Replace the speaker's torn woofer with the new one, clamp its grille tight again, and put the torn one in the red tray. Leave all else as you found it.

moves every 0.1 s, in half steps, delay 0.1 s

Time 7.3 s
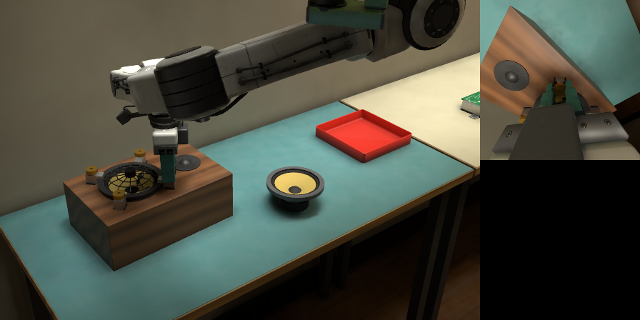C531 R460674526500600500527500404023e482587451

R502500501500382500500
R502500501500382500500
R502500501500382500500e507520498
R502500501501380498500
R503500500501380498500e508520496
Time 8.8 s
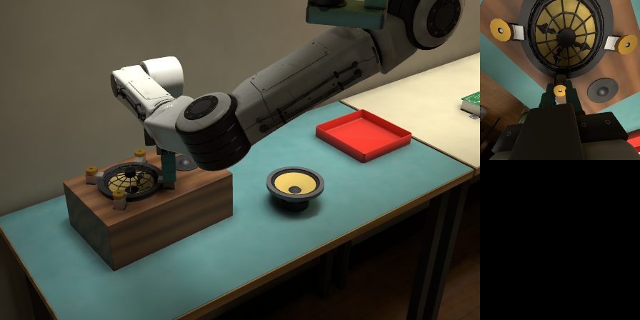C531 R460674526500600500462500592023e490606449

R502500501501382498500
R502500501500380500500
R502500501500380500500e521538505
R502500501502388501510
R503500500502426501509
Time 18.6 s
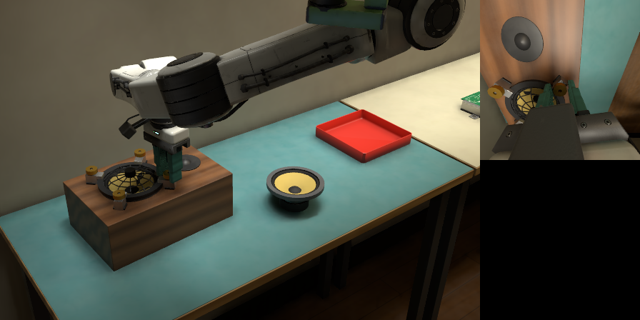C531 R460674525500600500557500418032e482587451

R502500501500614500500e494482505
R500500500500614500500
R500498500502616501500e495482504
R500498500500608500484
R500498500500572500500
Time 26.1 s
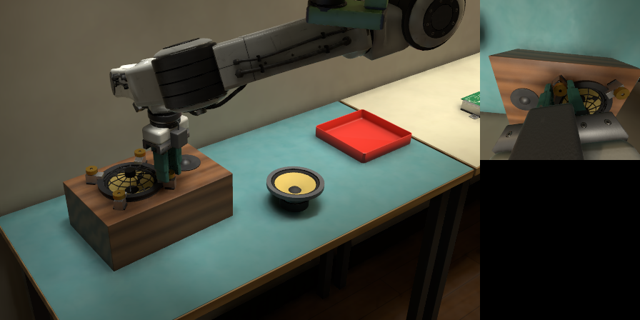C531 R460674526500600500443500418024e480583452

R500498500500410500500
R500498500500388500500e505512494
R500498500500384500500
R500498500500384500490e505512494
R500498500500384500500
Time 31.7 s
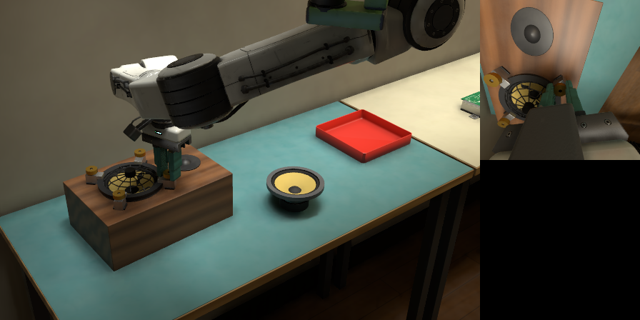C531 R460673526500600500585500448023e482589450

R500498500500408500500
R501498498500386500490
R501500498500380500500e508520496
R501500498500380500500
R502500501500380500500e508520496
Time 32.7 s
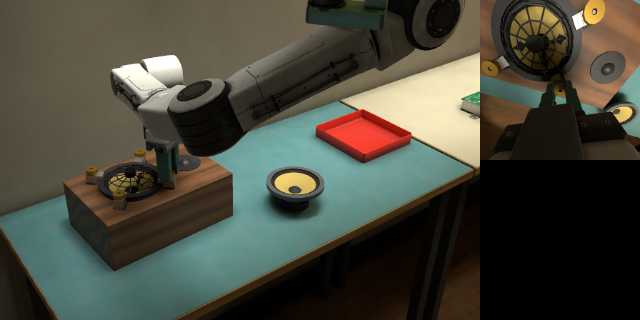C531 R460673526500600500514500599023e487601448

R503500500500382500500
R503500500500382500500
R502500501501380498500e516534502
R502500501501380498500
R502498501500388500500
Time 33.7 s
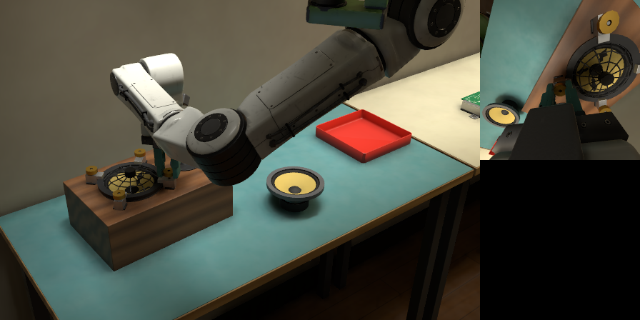C531 R460673526500600500401500515023e493612449

R500486500
R502474501500508500500
R508470506500548500500
R518472513500592500500e480462497
R532480524500612500500e476460505
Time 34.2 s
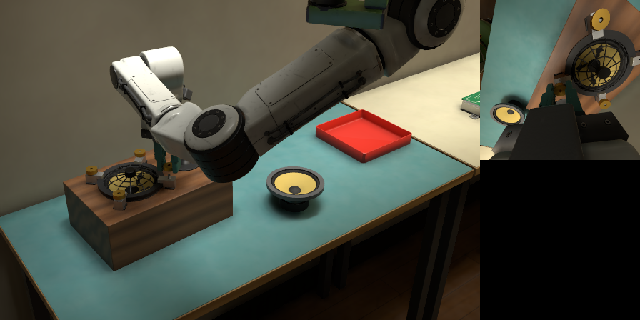C531 R461668526500600500408500538023e490607449

R544486535500616500500e477466515
R554494542500616500500e480474525
R559500545501616498500e479476532
R559510545501618498500e481480536
R554522542500618500500e483486540
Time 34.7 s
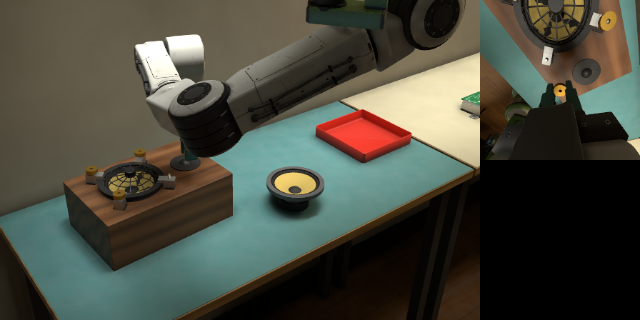C531 R474666537500600500489500599023e484600456

R539534531500616500500e487490535
R525542520500616500500e490494527
R512540511500616500500e491490519
R506532505500610500500e492486514
R502526501500570500500e497494508
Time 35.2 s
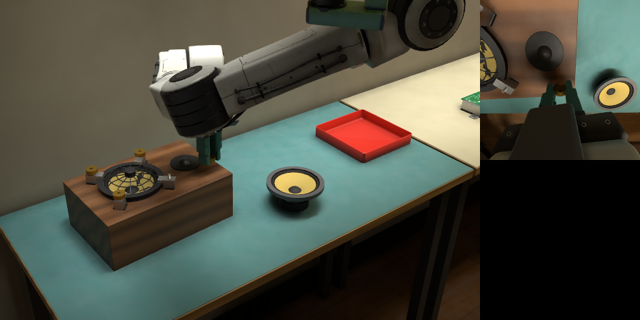C531 R482675543500600500582500557023e481597463

R501524498500526500510e502506501
R501514498
R500506500
hold
hold
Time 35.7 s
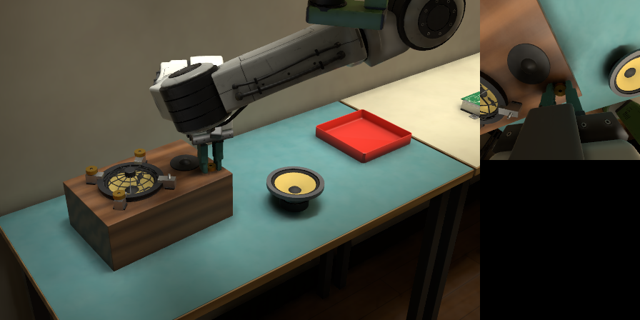C531 R482680543500600500592500538026e482598463

hold
hold
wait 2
R500482500
R500464500500508500500
R496454499500546500500
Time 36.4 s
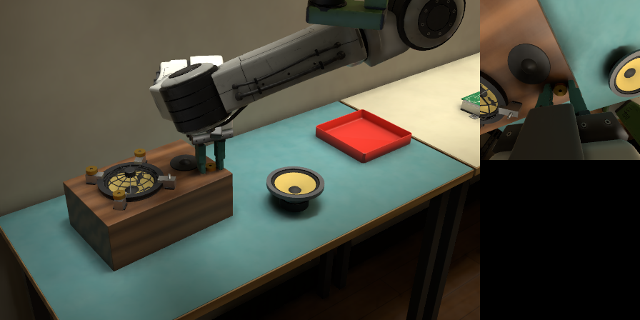C531 R482677543500600500592500538033e481596463

R487454501500586500500e484450501
R465460507500604500500e483446510
R446466510500606500500e487456515
R429482513500604500500e491472516
R421496514500600500500e493486522
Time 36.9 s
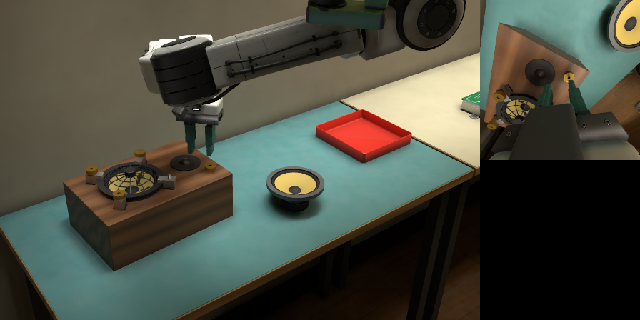C531 R473667544500600500592500460033e477585466

R418506514500598500500e494492528
R419506515502596501500e496498529
R422506512502596501500e496500532
R429506513500598500500e498502533
R435504512500600500500e500506534
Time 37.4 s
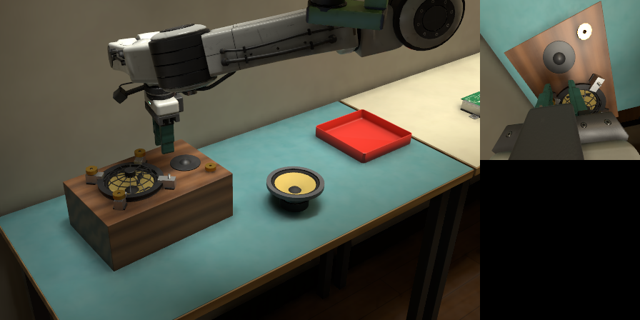C531 R452669548501600500527500404033e476584474

R447504508502606501500e500504527
R459502505502602501500e500500520
R478502503500566503500
R493500502500526503500
hold
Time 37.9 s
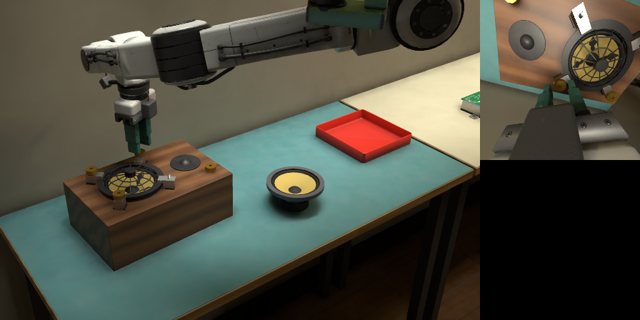C531 R441669550500600500453500412033e476585479

R501498498500500500500
R500500500
R500506500
R500512500
R500520500
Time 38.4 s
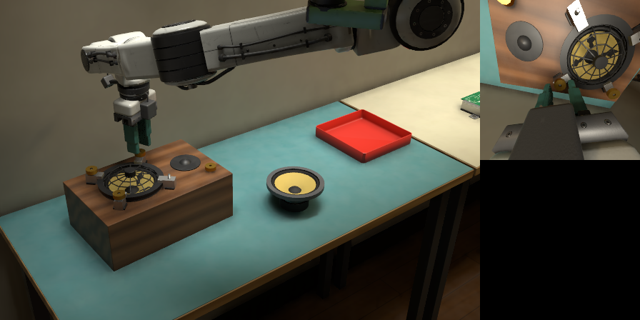C531 R441670549500600500452500412033e476586480

R501522498500500500480
R503516500
R500506500
R500502500
hold
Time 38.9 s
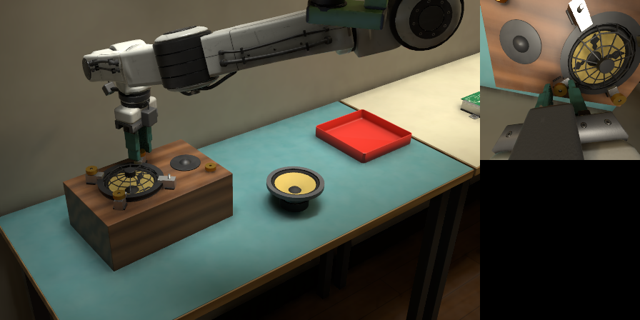C531 R441674549500600500452500412027e477588480

hold
hold
hold
R500500500500450500500
R500500500500402500500e500500500
R500500500500382500500
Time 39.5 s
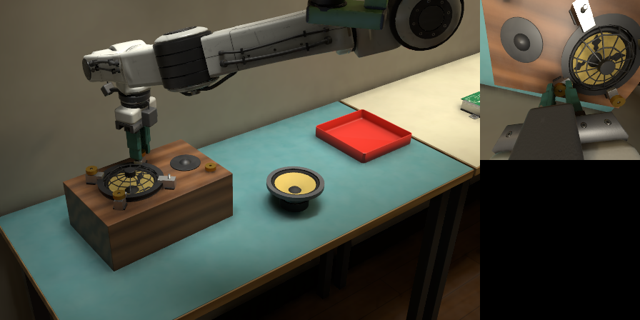C531 R441674549500600500474500403023e477588480

R500500500500380500500e500500500
R500500500500378500500
R500500500500380500500
R500500500500380500500e502502497
R501500498500380500500
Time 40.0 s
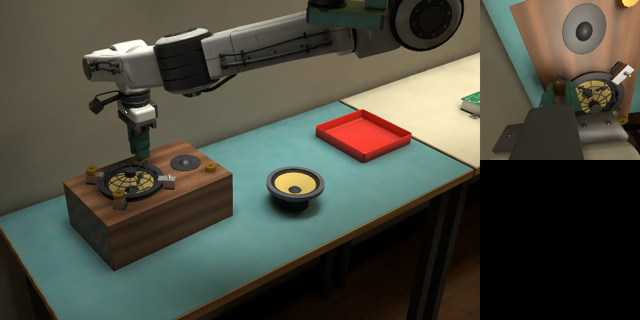C531 R441674550500600500574500433023e477589480

R501500498500380500500e500500500
R501500498501380498500
R500500500500378500500e501502498
R501500498500378500500
R501500498500380500500e501502498
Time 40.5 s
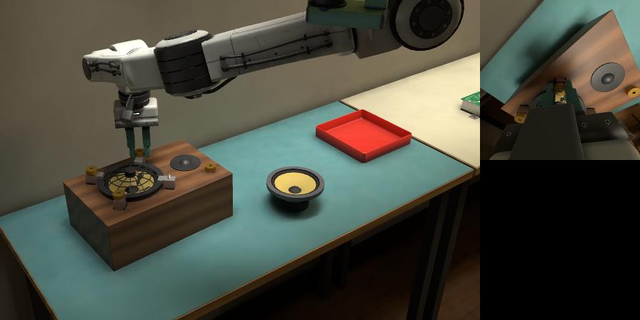C531 R441674550500600500593500537023e477590480

R501500498500380500500
R501500498500380500500e500502500
R501500498500380500500
R501500498500380500500e500504500
R501500498500380500500
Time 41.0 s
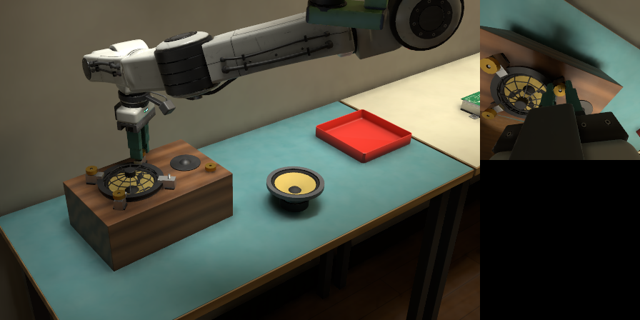C531 R441674549500600500509500600023e478591480

R501500498500380500500e501502498
R500500500500378500500
R502500501500378500500e502502497
R502500501500380500500
R500500500500380500500
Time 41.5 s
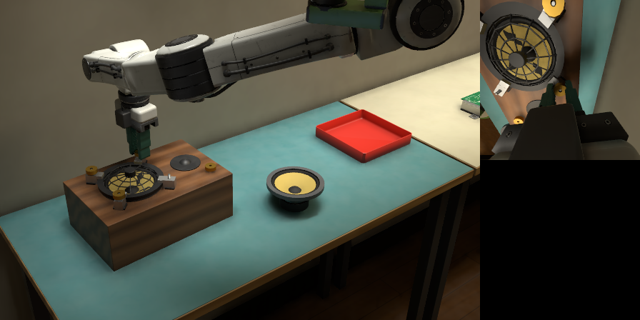C531 R441674549500600500415500553023e478592480

R500500500500388500510e502506497
R500500500500424500509
R500500500500466500500
hold
R502498501500498500500
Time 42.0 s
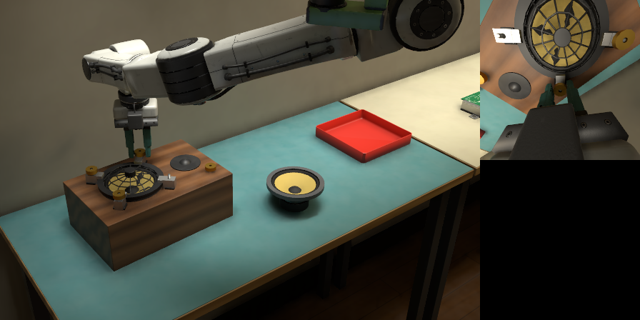C531 R441674549500600500401500487033e478593479

hold
hold
R500500500
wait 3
R501500498500548500500
R501500498500594500500e498492499
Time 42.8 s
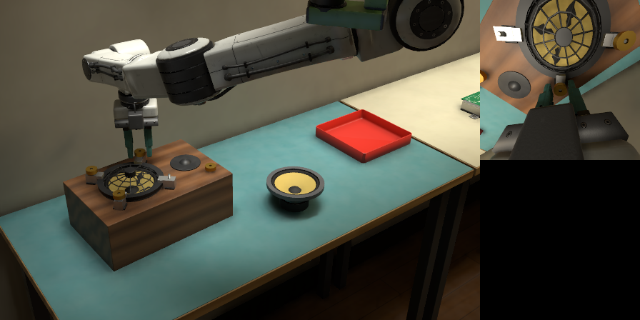C531 R441674549500600500400500500032e478593479

R500498500500614500500
R499498502500614500500
R500500500500614500500e498492503
R501498498500616500500
R500498500500616500500
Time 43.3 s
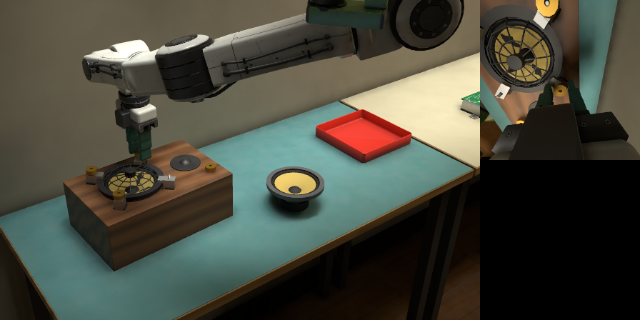C531 R441674549500600500450500587032e478591480

R500500500500614500500e498496503
R500500500500614500500
R500498500500616500500
R501500498500616500500e497494500
R500500500500614500500
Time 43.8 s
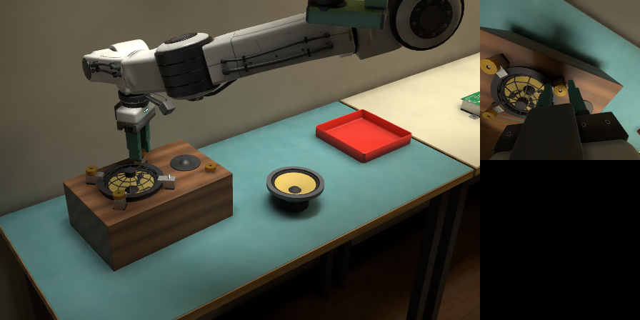C531 R441674549500600500551500586032e477590480

R500498500500614500500
R502498501500616500500e499494502
R501498498500616500500
R500498500500614500500
R500500500500614500500e499496502
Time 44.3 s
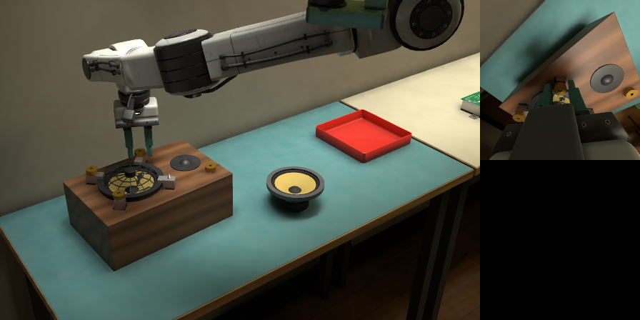C531 R441674549500600500600500498032e477590480

R500500500500616500500
R500500500500616500500
R502500501500614500500e500496500
R500498500502614501500
R500498500502616501500e498494499
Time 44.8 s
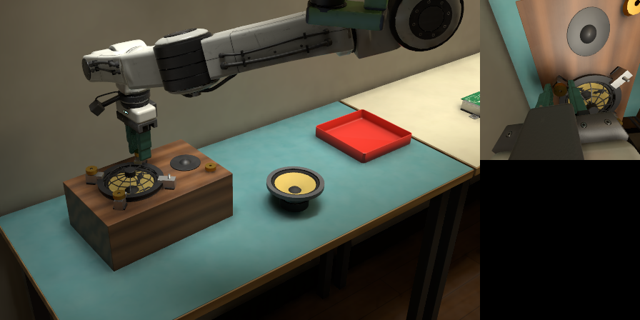C531 R441674550500600500547500412032e477589480

R501500498500616500500
R500500500500616500500
R500500500500614500500e500494500
R500498500500608500484
R500498500500572500500
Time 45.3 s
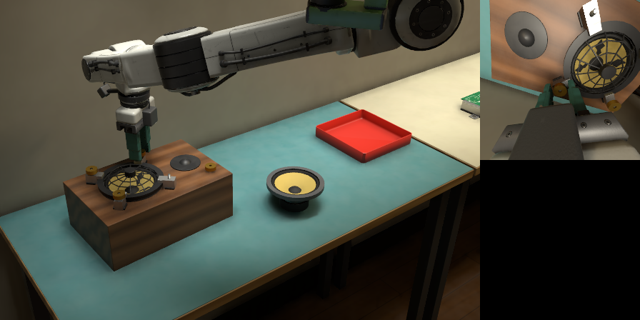C531 R441674549500600500448500415032e477588480

R500500500500532500500
hold
R500500500500494500500
R500500500500452500500
R501498498500408500500e498498499
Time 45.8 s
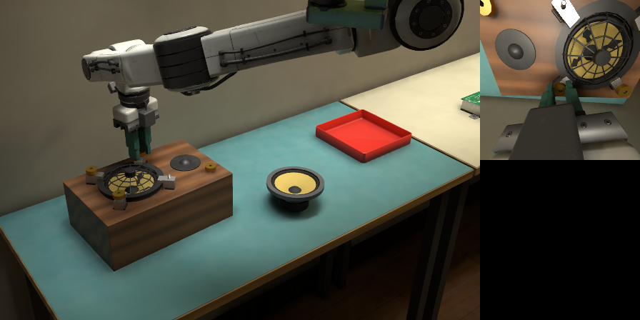C531 R441674549500600500447500415023e477588480

R501498498500386500500
R501498498500382500490e500498497
R500498500500382500500
R500498500500382500500
R500498500500382500500e500500500
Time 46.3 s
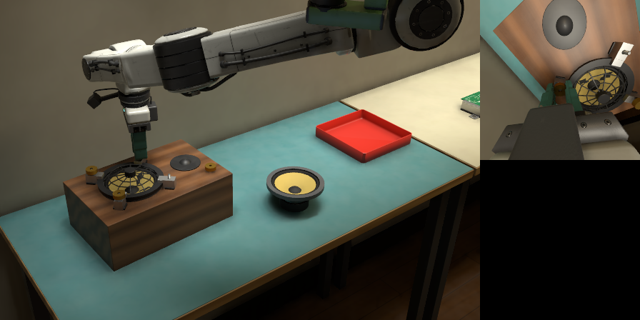C531 R441674549500600500549500413023e477589480

R500498500500382500500
R500498500500382500500e500500500
R500498500500382500500
R500498500500382500500e500500500
R500500500500382500500
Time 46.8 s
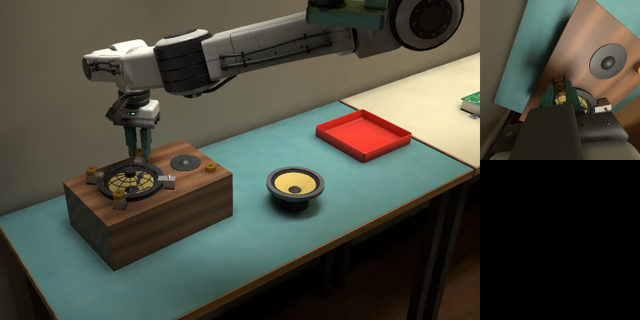C531 R441674549500600500600500502023e477589480

R500500500500382500500e500502503
R500498500501382498500
R500498500501382498500e501502498
R500498500501382498500
R500498500500382500500
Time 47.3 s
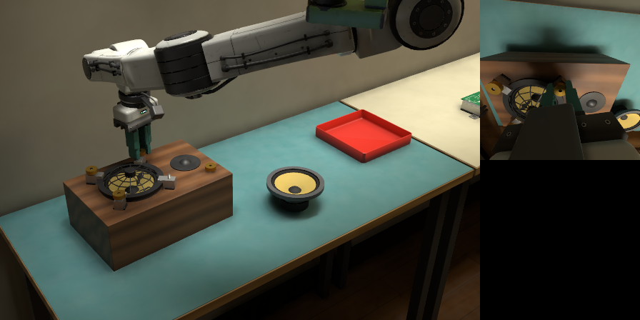C531 R441674549500600500545500589023e478590480

R500500500500382500500e501502498
R500500500500382500500
R500498500500382500500e500502500
R500498500500382500500
R500498500500382500500e502504497
